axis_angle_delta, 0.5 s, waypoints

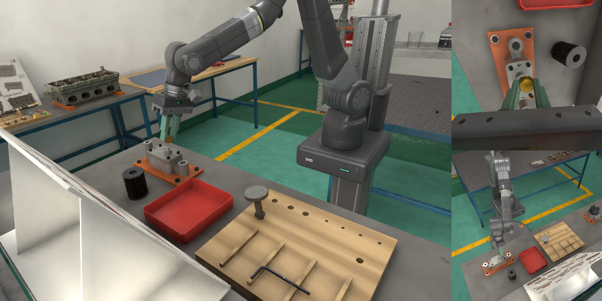R 593 -315 122, 28 -14 -95, 96 0 28, 23. Base. Camera 1056 329 465, -65 -60 -46, -65 76 -7

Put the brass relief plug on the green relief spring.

position: 0.4 -10.0 -0.4; rotation: 0.05 0.50 0.86 30.8; gripper: 1.4
base: 0.0 0.0 0.0
